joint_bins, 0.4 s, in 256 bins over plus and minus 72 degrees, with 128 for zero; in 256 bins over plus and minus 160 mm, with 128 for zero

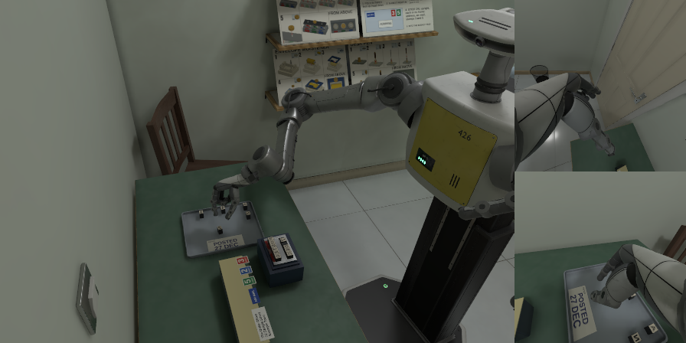R joints 33 62 -57 116 14 -70 125, 651 -308 102, 34 31 -89, 70 -71 2, 13, tips 15 30 134, 17 71 136, 7 47 80, -11 44 72. L joints 16 126 16 112 -83 77 -46, 501 378 584, 68 -32 -66, -19 -94 27, 104, tips 9 10 133, 25 -112 135, 6 -113 135, -11 -113 131. Torso joints 760. Base. Camera 888 542 939, -31 -73 -61, -92 39 0

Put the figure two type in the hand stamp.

145 138 113 120 155 159 70 34 128 128 128 128 128 128 128 128 128 128 128 128 128 128 128 128 128 128 128 255 128 128 128 128 128 128 128 128 128 128 128 128 128 128 128 128
